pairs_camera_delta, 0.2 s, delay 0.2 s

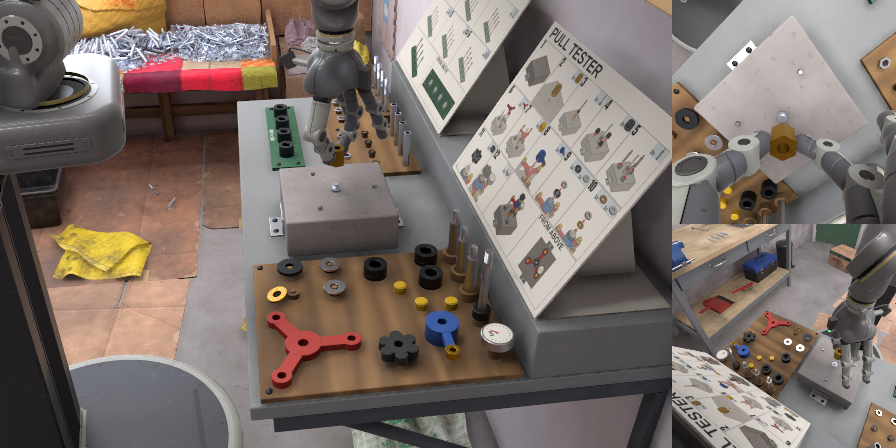R 1 -132 1242, 1 84 55, 58 -45 68, 20, tips 0 -24 175, 30 99 175, 0 20 178, -30 99 175. Camera 716, 0 -84 -55

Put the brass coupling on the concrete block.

position x=-1 y=+33 z=+20 rotation rx=+0.3 ry=+0.6 rz=-1.0 grip=-15 thumb thumb_x=+0 thumb_y=+13 thumb_z=-5 index index_x=+0 index_y=+0 index_z=+0 middle middle_x=+0 middle_y=-22 middle_z=-9 ring ring_x=+0 ring_y=+0 ring_z=+0
